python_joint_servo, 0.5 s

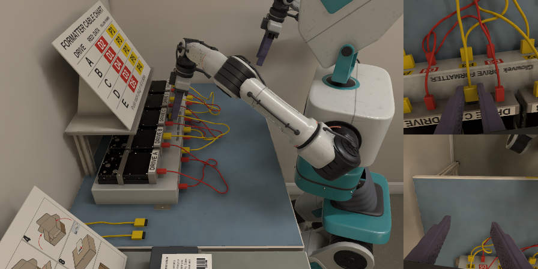R joints 135 71 -94 114 112 -105 32, 378 -321 211, 25 7 -97, -26 97 0, 70. L joints 122 -1 -125 58 121 -77 72, 599 39 103, 24 10 -97, -40 91 0, 23. Torso joints 244. Base. Camera 118 886 722, 32 -74 -60, -92 -39 -1
right.servo_j([2.354, 1.244, -1.640, 1.996, 1.962, -1.839, 0.560])
right.gripper.move(0.070)
left.servo_j([2.123, -0.024, -2.177, 1.013, 2.117, -1.342, 1.263])
left.gripper.move(0.023)
torso.move(0.244)
base.move(0.000, 0.000, 0.000)

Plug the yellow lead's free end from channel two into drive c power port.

right.servo_j([2.352, 1.240, -1.642, 1.993, 1.960, -1.837, 0.560])
left.servo_j([2.082, -0.038, -2.175, 0.915, 2.105, -1.363, 1.201])
left.gripper.move(0.000)
